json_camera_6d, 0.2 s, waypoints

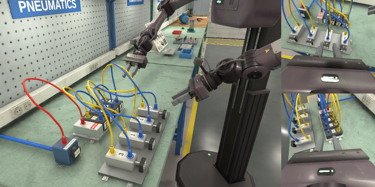R -63 -88 997, -41 83 -37, -86 -22 46, 30. L 130 24 759, -79 48 39, 18 -42 89, 30. Base. Camera 510, 0 -90 -43
{"right": {"position": [-0.063, -0.088, 0.997], "rotation": [-0.302, -0.513, -0.804, -0.859, -0.220, 0.463], "gripper": 0.030}, "left": {"position": [0.130, 0.024, 0.759], "rotation": [-0.588, -0.770, -0.248, 0.182, -0.424, 0.887], "gripper": 0.030}, "base": [0.000, 0.000, 0.000]}

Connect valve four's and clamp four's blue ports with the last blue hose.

{"done": true}
